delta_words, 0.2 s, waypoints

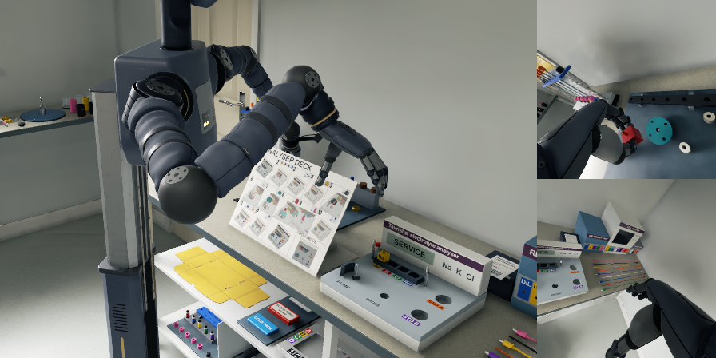R 174 435 1025, 0 100 0, 98 0 -17, 96, tips 15 -12 123, 21 106 124, 4 106 125, -13 107 122, -28 104 102. L 125 811 2028, 0 100 1, -13 1 -99, 16, tips 15 -31 124, 24 -62 125, 6 -62 126, -10 -41 58, -21 -40 52. Base. Camera 894, 1 39 92, 100 -3 0

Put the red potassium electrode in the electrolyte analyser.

R right 1 L right 37 up 19 near 48 cw 3 close 15t502478492i498510496m499512495r500499498l500499499 B500500500
